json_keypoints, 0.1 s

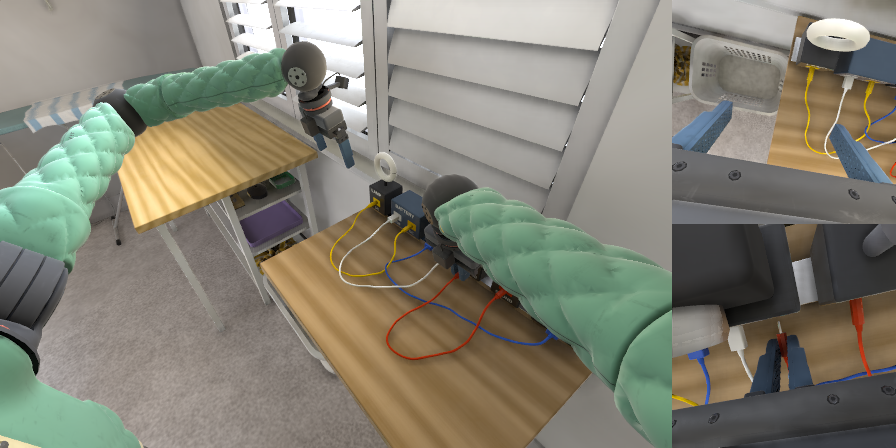R 773 221 52, 26 8 -96, 29 -96 0, 10. L 627 545 202, 20 6 -98, 28 -96 0, 110. Camera 459 -151 575, 16 76 -64, 95 -30 -12
{"right": {"points": [742.0, 211.4, 167.1, 769.1, 235.2, 51.7, 777.8, 206.9, 51.7]}, "left": {"points": [603.0, 537.8, 319.2, 645.2, 482.8, 201.7, 608.9, 607.2, 201.9]}}

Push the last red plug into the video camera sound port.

{"right": {"points": [747.4, 212.4, 167.3, 776.0, 231.8, 51.9, 781.9, 212.6, 51.9]}, "left": {"points": [603.0, 537.4, 319.3, 645.3, 482.4, 201.9, 608.9, 606.8, 202.1]}}
